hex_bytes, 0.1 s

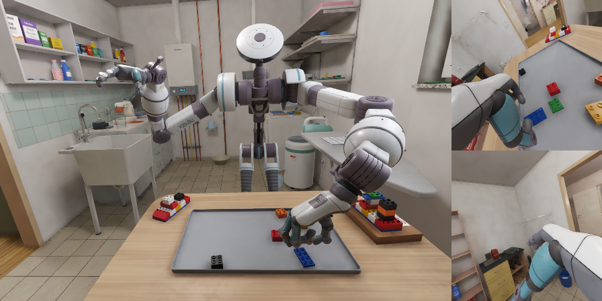R -403 -12 862, 11 54 -84, -85 -39 -36, 119, tips 21 -14 152, 30 130 154, 6 130 155. L 197 433 480, -3 100 -1, 99 3 13, 25, tips 24 -27 133, 25 -89 135, 9 -54 93. Camera 482, -1 29 96, 100 5 0

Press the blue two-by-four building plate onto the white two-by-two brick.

8018008008008008000008008008008008008008008008007FF804814800800800CB1800800800800800800800800800
